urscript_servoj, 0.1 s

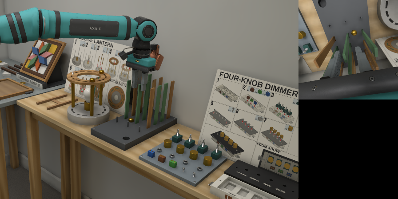R joints 35 16 77 0 87 -25, 686 -440 185, 0 1 -100, 18 98 0, 33. Camera -409 -1043 619, 83 42 -36, 47 -88 7
servoj([0.6136, 0.2875, 1.3369, 0.0030, 1.5184, -0.4306])
rq_move(179)

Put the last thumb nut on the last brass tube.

servoj([0.6110, 0.2867, 1.3375, -0.0047, 1.5164, -0.4362])
rq_move(255)
